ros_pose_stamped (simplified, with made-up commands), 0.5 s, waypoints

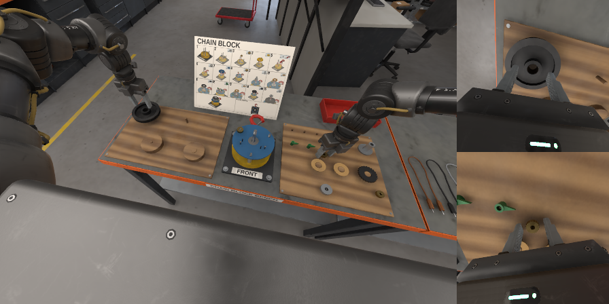R 526 -311 15, 0 -1 -100, 34 -94 0, 43. L 600 507 74, 0 0 -100, -3 -100 0, 58. Base. Camera 118 13 589, 51 10 -86, 19 -98 0
right_pose: {position: {x: 0.5259, y: -0.3106, z: 0.0150}, orientation: {x: 0.985, y: 0.175, z: -0.001, w: 0.002}}
right_gripper: {position: 0.0432}
left_pose: {position: {x: 0.5996, y: 0.5066, z: 0.0743}, orientation: {x: -1.000, y: 0.013, z: 0.002, w: 0.001}}
left_gripper: {position: 0.0584}
base: {forward: 0.0000, left: 0.0000, turn_left: 0.000}

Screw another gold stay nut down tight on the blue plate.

right_pose: {position: {x: 0.5260, y: -0.3110, z: 0.0151}, orientation: {x: 0.986, y: 0.168, z: 0.001, w: -0.001}}
right_gripper: {position: 0.0142}
left_pose: {position: {x: 0.5985, y: 0.5072, z: 0.0749}, orientation: {x: -1.000, y: 0.013, z: -0.002, w: 0.001}}
base: {forward: 0.0000, left: 0.0000, turn_left: 0.001}
